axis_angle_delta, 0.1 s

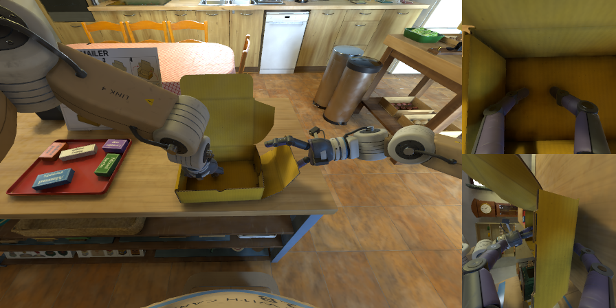R 426 -127 101, 9 94 -33, 1 -33 -94, 110, tips 0 -62 146, 0 65 145. L 424 80 19, 38 1 -92, 6 -100 1, 34, tips 0 26 146, 0 -25 146. Base. Head 0 48. Camera 101 -4 482, 67 0 -75, 0 -100 0

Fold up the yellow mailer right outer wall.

right position: -0.1 3.0 1.8; rotation: 1.00 0.04 0.05 1.3; gripper: 9.5; thumb: 0.0 0.0 0.1; index: 0.0 -0.7 0.2
left position: -0.1 0.5 -1.1; rotation: 0.75 0.66 0.04 0.9; gripper: 3.8; thumb: 0.0 -0.7 -0.1; index: 0.0 -1.0 0.3
base: 0.0 0.0 0.0
